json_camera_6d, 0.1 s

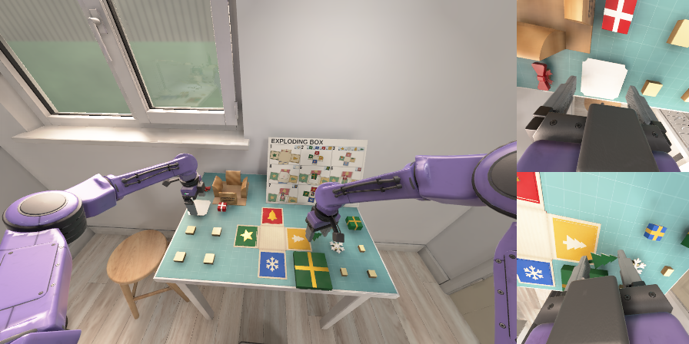R 213 229 630, 0 77 64, 95 -20 24, 53. L -263 133 747, 0 77 64, -6 64 -77, 94. Base. Camera 626, 0 -77 -64
{"right": {"position": [0.213, 0.229, 0.630], "rotation": [-0.312, -0.605, 0.732, 0.950, -0.202, 0.237], "gripper": 0.053}, "left": {"position": [-0.263, 0.133, 0.747], "rotation": [0.998, 0.040, -0.043, -0.059, 0.636, -0.769], "gripper": 0.094}, "base": [0.000, 0.000, 0.000]}

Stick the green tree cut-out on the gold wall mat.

{"right": {"position": [0.157, 0.228, 0.643], "rotation": [0.040, -0.636, 0.770, 0.999, 0.022, -0.034], "gripper": 0.051}, "left": {"position": [-0.263, 0.133, 0.746], "rotation": [0.998, 0.039, -0.044, -0.059, 0.636, -0.769], "gripper": 0.094}, "base": [0.000, 0.000, 0.000]}
